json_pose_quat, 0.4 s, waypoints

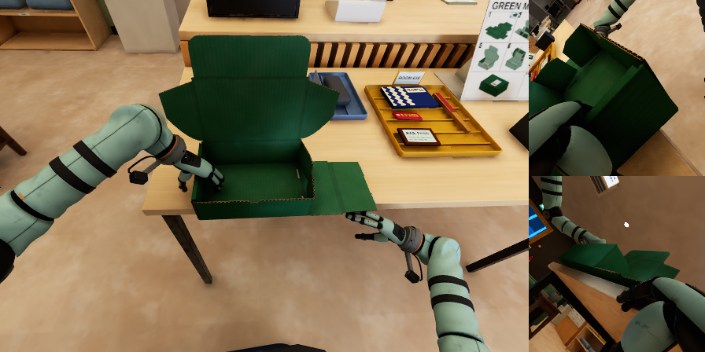R 431 -301 709, 45 73 -52, 27 44 86, 81, tips 13 -9 104, 17 88 105, 5 85 105. L 533 80 800, 1 13 -99, 3 99 13, 61, tips 13 -3 104, 17 -77 105, 4 -76 105. Base. Head -8 39. Camera 190 -13 1275, 60 -11 -79, -14 -99 3
{"right": {"position": [0.431, -0.301, 0.709], "rotation": [0.135, 0.238, 0.837, 0.473], "gripper": 0.081, "thumb": [0.013, -0.009, 0.104], "index": [0.017, 0.088, 0.105], "middle": [0.005, 0.085, 0.105]}, "left": {"position": [0.533, 0.080, 0.800], "rotation": [0.006, 0.017, 0.998, 0.064], "gripper": 0.061, "thumb": [0.013, -0.003, 0.104], "index": [0.017, -0.077, 0.105], "middle": [0.004, -0.076, 0.105]}, "base": [0.000, 0.000, 0.000], "head": [-0.140, 0.689]}

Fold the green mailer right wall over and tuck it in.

{"right": {"position": [0.438, -0.289, 0.788], "rotation": [0.132, 0.232, 0.839, 0.475], "index": [0.017, 0.088, 0.104], "middle": [0.003, 0.091, 0.104]}, "left": {"position": [0.532, 0.082, 0.790], "rotation": [0.002, 0.017, 0.997, 0.078], "gripper": 0.064, "index": [0.018, -0.075, 0.105], "middle": [0.003, -0.084, 0.107]}, "base": [0.000, 0.000, 0.001], "head": [-0.138, 0.688]}
